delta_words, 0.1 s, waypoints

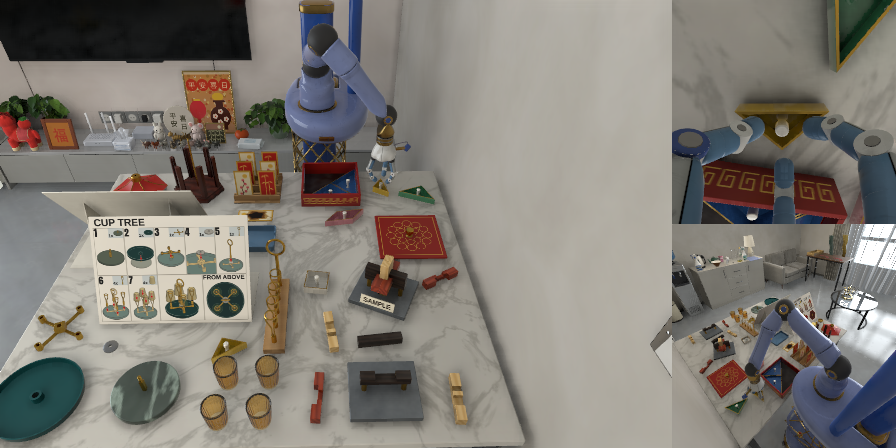R 179 962 1418, 1 100 0, -28 0 -96, 38, tips 0 -27 147, 23 13 147, -23 14 146. Base. Camera 1027, 0 64 77, 100 0 0

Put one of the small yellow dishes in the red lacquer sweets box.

R left 5 down 10 tipaway 0 close 9t500505500i495497500m504498500 B500500500
